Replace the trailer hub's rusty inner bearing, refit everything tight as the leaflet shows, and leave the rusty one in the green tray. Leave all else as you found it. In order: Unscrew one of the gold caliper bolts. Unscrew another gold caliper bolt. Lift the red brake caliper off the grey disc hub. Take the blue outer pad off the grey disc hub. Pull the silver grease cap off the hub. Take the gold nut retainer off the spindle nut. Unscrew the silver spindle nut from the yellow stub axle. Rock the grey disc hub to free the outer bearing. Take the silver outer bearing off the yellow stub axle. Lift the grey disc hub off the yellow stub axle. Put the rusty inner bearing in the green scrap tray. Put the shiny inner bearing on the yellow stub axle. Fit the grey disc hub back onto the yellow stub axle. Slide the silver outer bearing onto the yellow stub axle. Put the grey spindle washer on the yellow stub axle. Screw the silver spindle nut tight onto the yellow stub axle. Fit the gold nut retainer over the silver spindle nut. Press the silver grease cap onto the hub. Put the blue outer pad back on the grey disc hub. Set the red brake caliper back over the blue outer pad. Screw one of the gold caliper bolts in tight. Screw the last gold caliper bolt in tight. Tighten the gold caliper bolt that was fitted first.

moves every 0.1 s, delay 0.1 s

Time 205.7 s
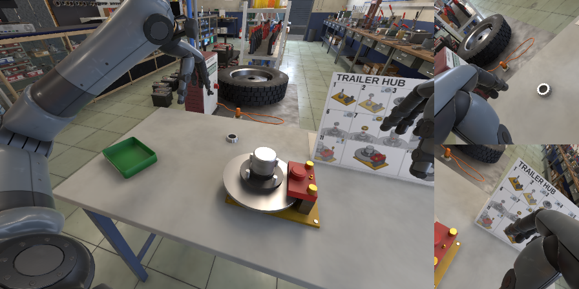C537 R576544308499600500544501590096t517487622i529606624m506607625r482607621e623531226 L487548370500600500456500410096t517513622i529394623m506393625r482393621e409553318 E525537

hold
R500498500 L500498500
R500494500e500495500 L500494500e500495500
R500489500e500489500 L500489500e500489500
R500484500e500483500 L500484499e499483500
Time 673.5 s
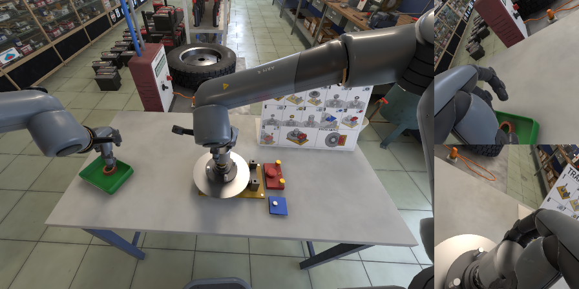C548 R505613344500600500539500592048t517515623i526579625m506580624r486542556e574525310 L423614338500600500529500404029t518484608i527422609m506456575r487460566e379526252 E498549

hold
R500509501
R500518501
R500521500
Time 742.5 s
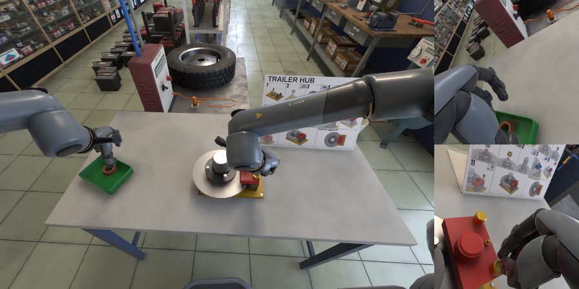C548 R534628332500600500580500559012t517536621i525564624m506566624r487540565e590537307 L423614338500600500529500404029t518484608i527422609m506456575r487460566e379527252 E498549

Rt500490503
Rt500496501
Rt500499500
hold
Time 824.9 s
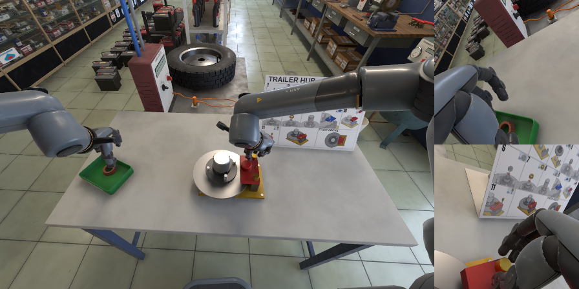C548 R535630353500600500563500577023t517527624i525566625m506567624r487540567e590535306 L423614338500600500529500404029t518484608i527422609m506456575r487460566e379527252 E498549

R500503498501456501500t500503500i500497500m500498500
R500501499501472501500t500505500i500495500m500496500
R500500499500488500500t500505500m500496500
R500500500t500505500i500495500m500495500
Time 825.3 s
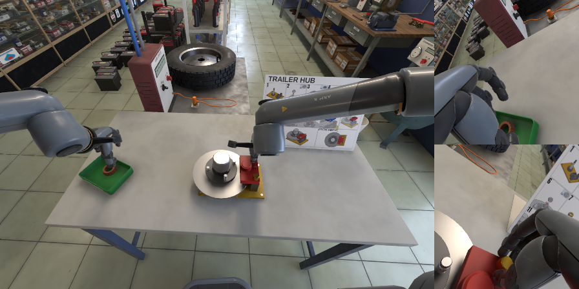C548 R535631353500600500523500597016t517531624i525563625m506564625r487540567e598532300 L423614338500600500529500404029t518484608i527422609m506456575r487460566e379527252 E498549

Rt500505500i500500499m500501500
Rt500504499i500497499m500498499
Rt501514495i499493498m500494497r500500498
Rt503522491i499488496m500488495r500500497
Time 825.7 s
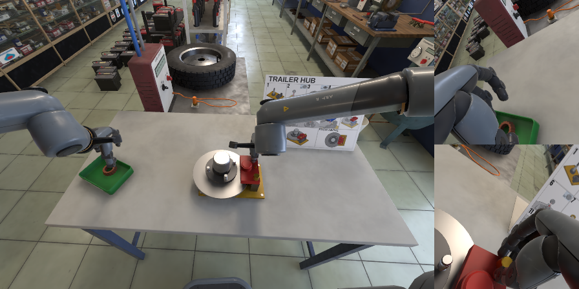C548 R535631352500600500523500597012t517534624i525562625m506564624r487540566e598532300 L423614338500600500529500404029t518484608i527422609m506456575r487460566e379527252 E498549

Rt503524490i499486496m500487495r500500497
Ri499486495m500487495r500500497
R501500501r500500497
Rt503524490r500500497
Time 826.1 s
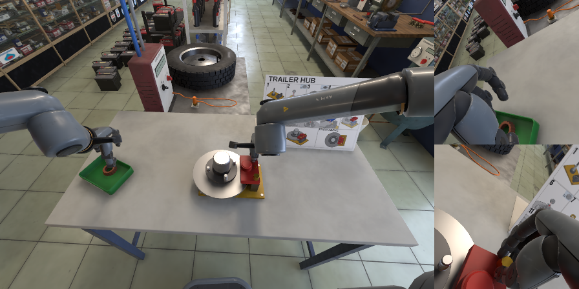C548 R535631353500600500523500597010t517534623i525561624m506562624r487541562e598532300 L423614338500600500529500404029t518484608i527422609m506456575r487460566e379527252 E498549

Ri499488496r500500497
hold
Rr500501497
R501500500500510500500t504530486i499485494m500486493
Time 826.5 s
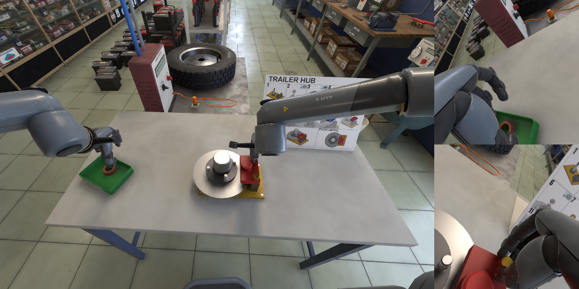C548 R535631353500600500523500597010t517534623i525561624m506562624r487541559e598532300 L423614338500600500529500404029t518484608i527422609m506456575r487460566e380527252 E498549

R501500501500529500500t504531486i499484494m500485493
R501501502499542500500r500501499
R501501502499545499500
R501501501499546499500t505531485r500501499e471513518
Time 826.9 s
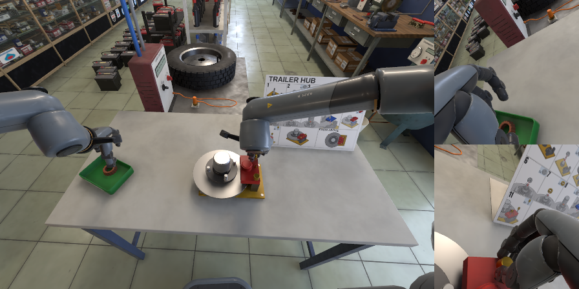C548 R535631353500600500570500571010t516534623i525560624m506562624r487542557e589536307 L423614338500600500529500404029t518484608i527422609m506456575r487460566e380527252 E498549

R501501501500546499500
R501501501500536499500
R501501500500517500500
hold
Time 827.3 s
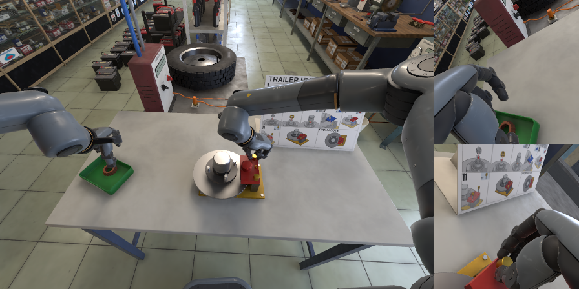C548 R535631353500600501596499529010t517535623i525560624m506562624r486543556e581541311 L423614338500600500529500404029t518484608i527422609m506456575r487460566e380527252 E498549

hold
hold
R501501500499515500500
R502501501499531500500
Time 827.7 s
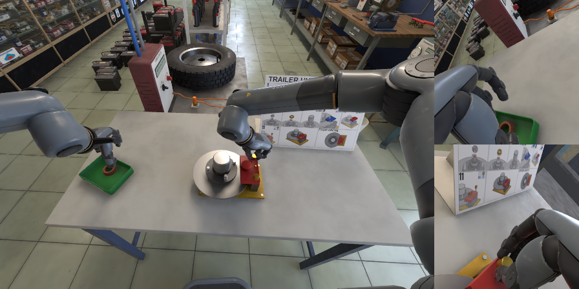C548 R535631353500600500598500520010t517535623i525560624m506562624r486543556e580543312 L423614338500600500529500404029t518484608i527422609m506456575r487460566e380527252 E498549

R502501501499537500500
R501501500500537500500
R501501500500536500500
R501501500500534500500
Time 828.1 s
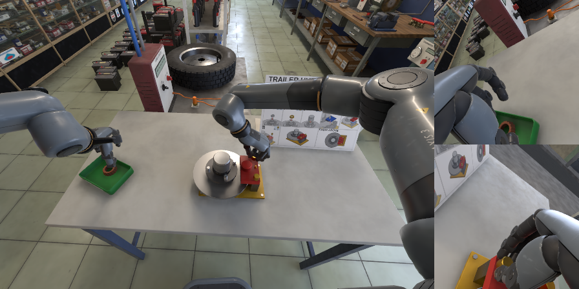C548 R535631353501600500594500465010t517535623i525560624m506562624r486543556e575549314 L423614338500600500529500404029t518484608i527422609m506456575r487460566e380527252 E498549

R501501500500521500500
R500501500500507501500
R500501500500501501500
hold
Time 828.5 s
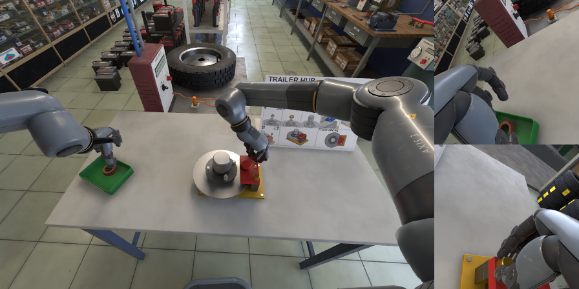C548 R535631353500600500586500448010t517535623i525560624m506562624r486543556e575552314 L423614338500600500529500404029t518484608i527422609m506456575r487460566e379527252 E498549

R500501500500503500500
R501501500500519500500
R501501500500537500500
R501501500500545500500
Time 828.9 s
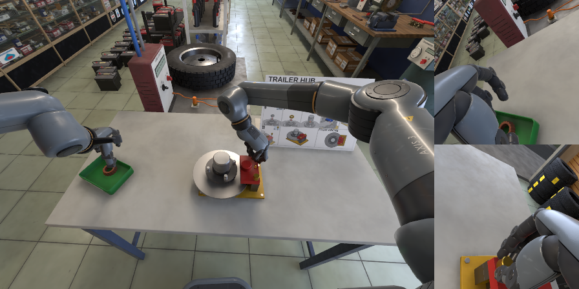C548 R535631353501600500568500426010t517535623i525560624m506562624r486543556e575555314 L423614338500600500529500404029t518484608i527422609m506456575r487460566e380527252 E498549

R501501500500543501500
R500501500500527501500
hold
hold
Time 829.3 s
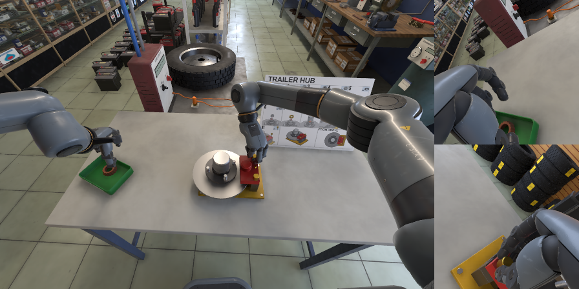C548 R535631353500600500533499405010t516535623i525560624m506562624r486543556e576559313 L423614338500600500529500404029t518484608i527422609m506456575r487460566e379527252 E498549

Rt505524491i499489496m500488495
Rt501508498i500496499m500496499
Rt500499500i500501500m500501500
Rt500499500i500501500m500501500
R499501500t500499500i500502500m500502500
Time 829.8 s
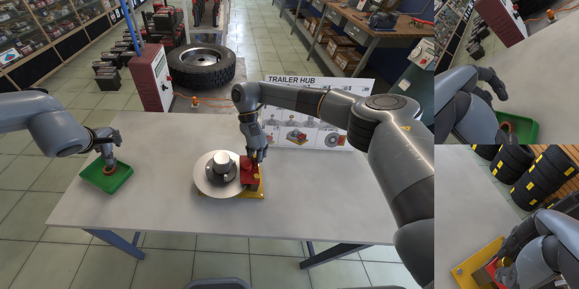C548 R535631353500600500533500405013t516533623i525561625m506563625r486543556e577559313 L423614338500600500529500404029t518484608i527422609m506456575r487460566e379527252 E498549

Rt500498500i500502500m500502500
Rt500495500i500505500m500505500r500499502
Rt501495500i501505500m500505500r500499505
Ri501506500r500498506
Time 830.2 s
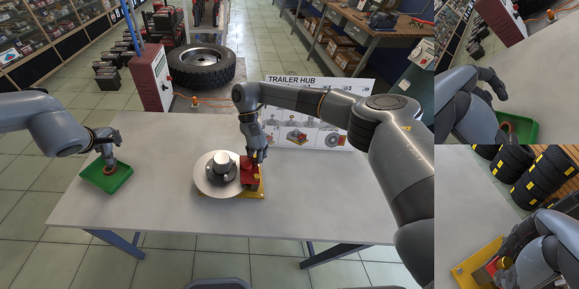C548 R535631353500600500533500405021t516528623i525565624m506568624r487542558e577559313 L423614338500600500529500404029t518484608i527422609m506456575r487460566e379527252 E498549

Rm500503500r500498506
Rr500499505
Ri500502501r500500504
hold
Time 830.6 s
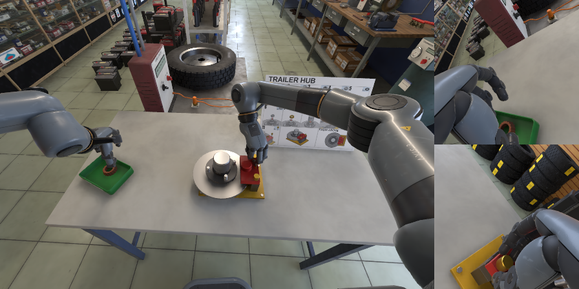C548 R535631353500600500533500406025t517527623i525568624m506569624r487540565e577559313 L423614338500600500529500404029t518484608i527422609m506456575r487460566e379527252 E498549

hold
R500499500501480500500m500501501
R500498500501460500500i500501501
R499496500500453500500i500499500m500498500
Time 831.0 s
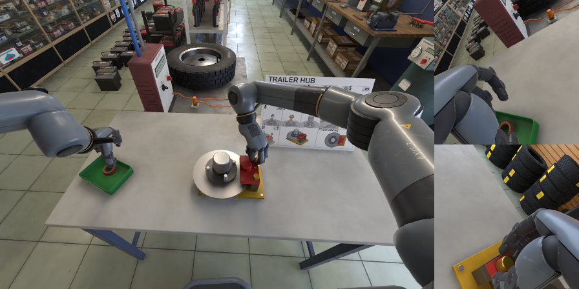C548 R535631353500600500559500419026t517527623i526569625m506570625r487540566e575556314 L423614338500600500529500404029t518484608i527422609m506456575r487460566e379527252 E498549

R498495499500452500500i500497500m500496500
R499497499501452500500
R500499499501451500500
R500499499500452500500e509477496
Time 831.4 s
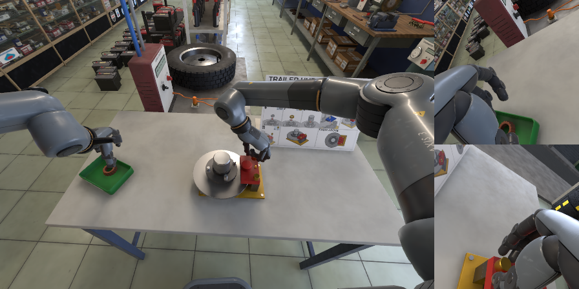C548 R535630353500600501598500480023t517527623i525567625m506567625r487540566e577547313 L423614338500600500529500404029t518484608i527422609m506456575r487460566e380527252 E498549

R500499499500452500500
R500501499500452500500
R500503498500453501500
R500503498500453501500
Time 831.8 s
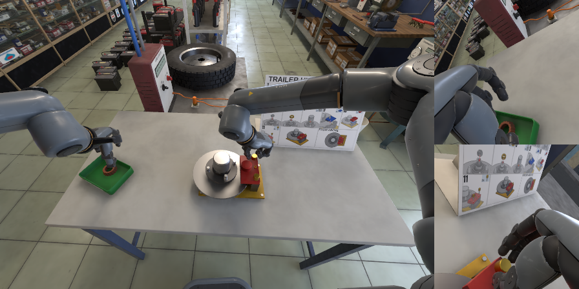C548 R535630353500600500586500550023t517527623i525566625m506566625r487540566e585539310 L423614338500600500529500404029t518484608i527422609m506456575r487460566e380527252 E498549

R500502499501455501500t500502500i500495500m500497500
R500501499501470500500t500504500i499493500m500494500
R500501499500488500500t500504500i499493499
R500501500500497500500t500504500i500497499m500494499
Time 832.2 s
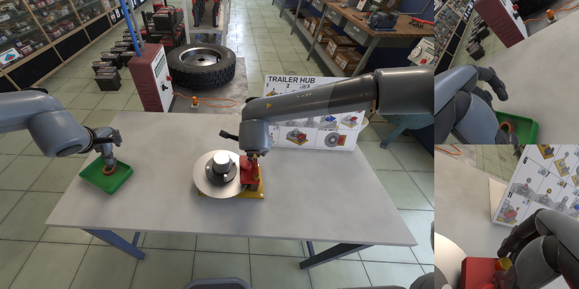C548 R535631353500600500555500583015t517530623i525562625m506562625r487540566e592535305 L423614338500600500529500404029t518484608i527422609m506456575r487460566e379527252 E498549

Rt500504500m500497499
Rt500506499i500494499m500497499
Rt501513496i499491497m500494497r500500497
Rt502521492i499486495m500489495
